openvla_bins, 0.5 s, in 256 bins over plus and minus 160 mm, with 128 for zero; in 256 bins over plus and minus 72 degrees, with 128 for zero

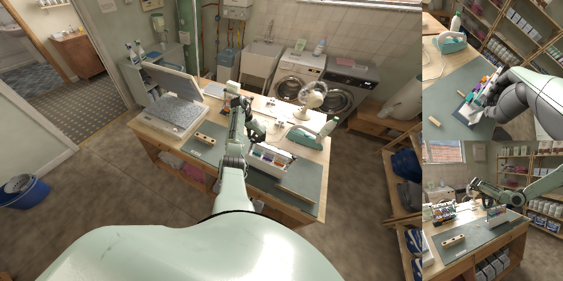R 260 -13 898, 1 63 78, 91 32 -27, 21, tips 20 34 149, 31 74 150, 8 75 150, -13 52 67. Base. Camera 944, 0 -63 -78

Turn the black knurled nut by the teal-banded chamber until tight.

128 127 128 128 125 125 51 127 117 130 129 136 130 128 133 130 128 128 128 128 128 128
